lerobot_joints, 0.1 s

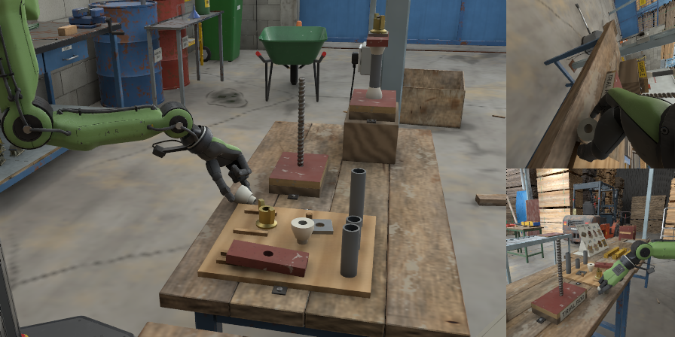R joints -2 1 92 -47 -56, 501 -197 15, 31 -51 -80, 73 66 -14, 36, tips 15 12 124, 15 82 125, 6 44 74, -10 40 66. Torso joints 810. Base. Camera 194 -1274 530, 28 88 -38, 95 -31 -1
{"j1.pos": -1.8, "j2.pos": 0.8, "j3.pos": 92.5, "j4.pos": -46.9, "j5.pos": -56.5, "grip.pos": 38, "thumb_x.pos": 15.0, "thumb_y.pos": 11.6, "thumb_z.pos": 124.0, "index_x.pos": 14.8, "index_y.pos": 82.3, "index_z.pos": 125.4, "middle_x.pos": 6.2, "middle_y.pos": 43.7, "middle_z.pos": 74.2, "ring_x.pos": -10.3, "ring_y.pos": 40.2, "ring_z.pos": 65.8, "t1.pos": 810.0, "forward.pos": 0.0, "left.pos": 0.0, "turn_left.pos": 0.0}

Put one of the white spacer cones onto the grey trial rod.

{"j1.pos": -1.8, "j2.pos": 0.8, "j3.pos": 92.5, "j4.pos": -46.9, "j5.pos": -56.5, "grip.pos": 29, "thumb_x.pos": 15.0, "thumb_y.pos": 17.0, "thumb_z.pos": 124.0, "index_x.pos": 14.8, "index_y.pos": 77.8, "index_z.pos": 125.4, "middle_x.pos": 6.0, "middle_y.pos": 43.7, "middle_z.pos": 73.7, "ring_x.pos": -10.3, "ring_y.pos": 40.0, "ring_z.pos": 65.6, "t1.pos": 810.0, "forward.pos": -0.1, "left.pos": 0.0, "turn_left.pos": 0.0}
